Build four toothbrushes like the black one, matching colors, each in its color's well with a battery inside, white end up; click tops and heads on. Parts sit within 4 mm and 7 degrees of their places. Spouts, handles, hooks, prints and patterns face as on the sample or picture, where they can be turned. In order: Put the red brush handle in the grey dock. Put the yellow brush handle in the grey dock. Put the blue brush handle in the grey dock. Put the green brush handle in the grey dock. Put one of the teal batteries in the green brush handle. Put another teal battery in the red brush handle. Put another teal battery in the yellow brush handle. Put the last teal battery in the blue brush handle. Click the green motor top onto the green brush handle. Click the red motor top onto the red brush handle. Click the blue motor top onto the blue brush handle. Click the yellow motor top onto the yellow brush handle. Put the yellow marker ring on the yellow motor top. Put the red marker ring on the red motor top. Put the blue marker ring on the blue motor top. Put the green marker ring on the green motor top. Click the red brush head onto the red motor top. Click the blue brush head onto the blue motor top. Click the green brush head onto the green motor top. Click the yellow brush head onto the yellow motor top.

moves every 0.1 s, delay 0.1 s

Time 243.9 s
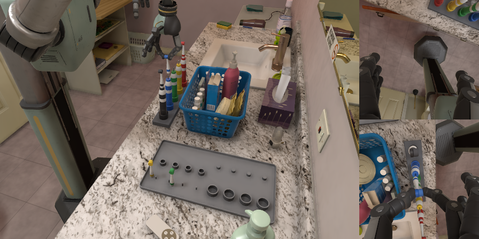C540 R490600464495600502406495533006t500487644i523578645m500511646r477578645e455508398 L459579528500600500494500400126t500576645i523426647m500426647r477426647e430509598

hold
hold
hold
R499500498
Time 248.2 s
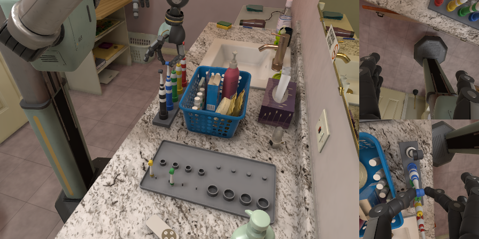C540 R491606463485599504407484533013t500485644i523578645m500516647r477578645e460513398 L459579528500600500494500400126t500576645i523426647m500426647r477426647e430509598

R498497499t500493501i500514492m500504500r500514492
R499490498t500497501i500513491m500501500r500513491
R499482496500501500500i500512491r500511492
R499475488500504500500r500509493
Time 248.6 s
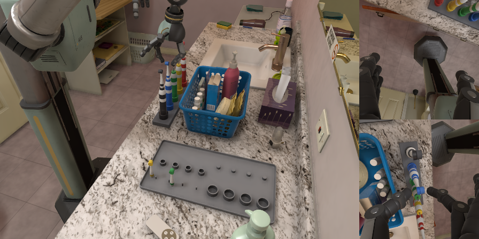C540 R491603462485599504407484533025t500478645i523594636m500521646r477594636e459512398 L459579528500600500494500400126t500576645i523426647m500426647r477426647e430509598

R500472478499508499500r500506495e483486488
R501482464498512499500i500503498r500504497e482491479
R501495452498515499500e484500469
R502507442498519499500i500501499e485509461
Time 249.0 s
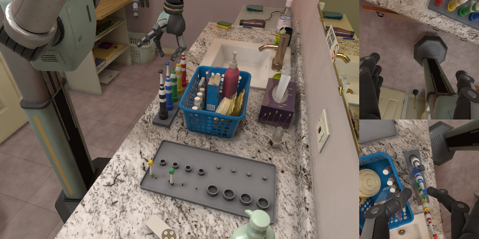C540 R492594451487599504412486546025t500478645i523602630m500521646r477602629e452508392 L459579528500600500494500400126t500576645i523426647m500426647r477426647e430509598

R502512436497523499500e483513458
R502515434497527498500e481516458
R502515435497528498500e480517460
R502514435497529498500e480519463
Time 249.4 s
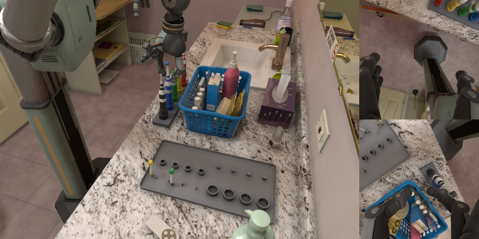C540 R494600424491599505434490575025t500478645i523602629m500521646r477603629e444513373 L460579528500600500494500400126t500576645i523426647m500426647r477426647e430509598

R503514435497530498500e479520466
R503514436498529498500e479520470
R502515436498529498500e479521472
R502518438499528498500e482522476
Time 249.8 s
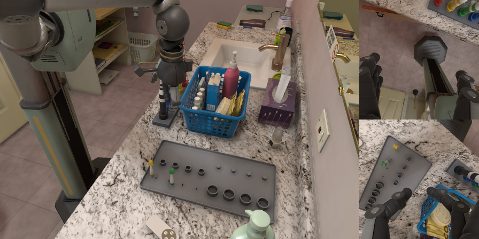C540 R495606395496600506473493596025t500478645i523602629m500521646r477603629e434522358 L459579528500600500494500400126t500576645i523426647m500426647r477426647e430509598

R502523443499525499500e486522480
R502533455499522499500e491523484
R501543469499519499500
R500549484499516499500
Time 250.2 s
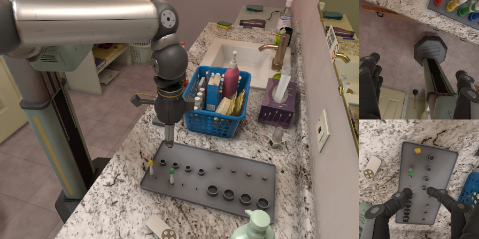C540 R496621371500600507512493599025t500478645i523602629m500521646r477603629e427535347 L459579528500600500494500400126t500576645i523426647m500426647r477426647e430509598

R499549494499513499500e503531490
R498539499499508499500e503528492
R499525500e503520495
R500510501500500499500
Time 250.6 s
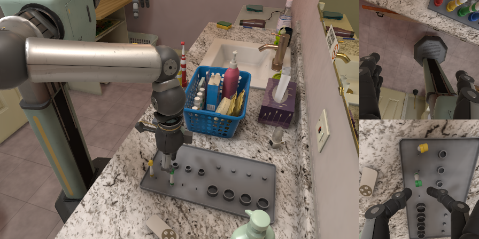C540 R497637369501600506525494597025t500478645i523602629m500521646r477603629e428544344 L459579528500600500494500400126t500576645i523426647m500426647r477426647e430509598

hold
R499499502
hold
hold
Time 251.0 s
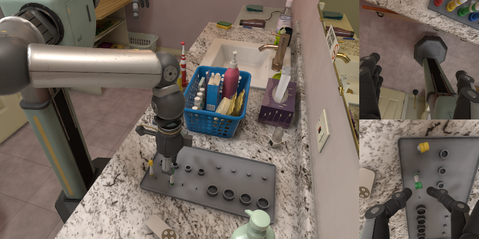C540 R497639369502600506524494597025t500478645i523602629m500521646r477603629e428546343 L459579528500600500494500400126t500576645i523426647m500426647r477426647e431509598

hold
R499498502
hold
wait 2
R498505501
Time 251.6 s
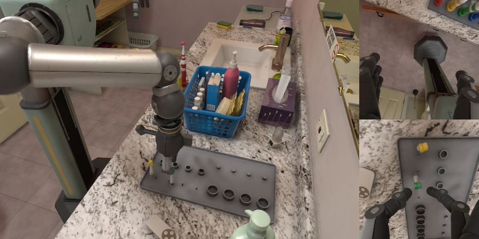C540 R497639370502600506524494597025t500478645i523602629m500521646r477603629e428546343 L459579528500600500494500400126t500576645i523426647m500426647r477426647e431509598

R498511500
R498513500
R499511500t500502500m500499500
R499506501t500505500m500495500
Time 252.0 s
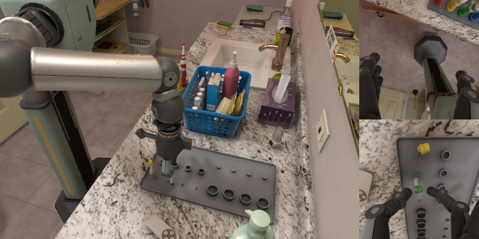C540 R497643369501600506524494597025t500478645i523602629m500521646r477603629e429548343 L459579528500600500494500400126t500576645i523426647m500426647r477426647e431509598

R499502501
Rt500505500m500495500
Rt500505500m500495500
Rt500505500m500495500
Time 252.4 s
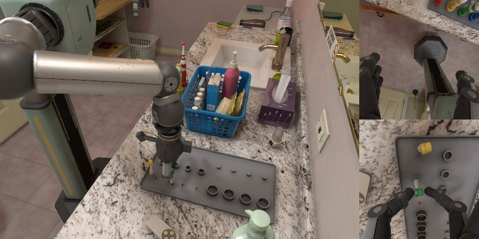C540 R497645369501600506524494597016t500483645i523602629m500516646r477603629e429549343 L459579528500600500494500400126t500576645i523426647m500426647r477426647e431509598

Rt500505500m500495500
Rt500505498i500499501m500492497
R499498501t500516492i500495504m500474486r500497502
R499491501t500526484i500494505m500461473r500494505
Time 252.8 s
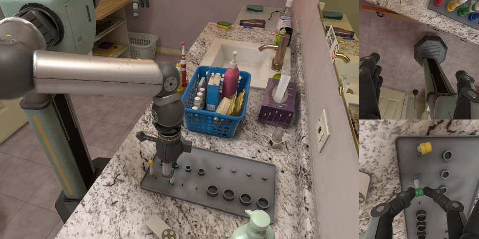C540 R497645369501600506524494597010t500486645i523602629m500514647r477603629e429549343 L459579528500600500494500400126t500576645i523426647m500426647r477426647e431509598

R499481501t500529483i500494505m500458470r500494505
R499467501500497500500t500528483i500494505m500458470r500494505
R500455502499494500500i500494505r500494505
R501447509499490500500i500493505r500493505
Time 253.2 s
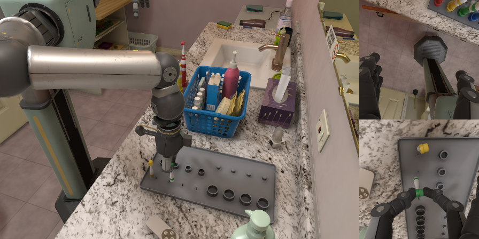C540 R497637369502600506523494597007t500488644i523596635m500512646r477596635e427547343 L459579528500600500494500400126t500576645i523426647m500426647r477426647e431509598

R502447518499487500500i500493504r500493505
R504454532500484500500e512467518
R506463544500482500500i500494503r500497502e518463524
R507471553499480500500t500527484i500493504r500499500e522462530
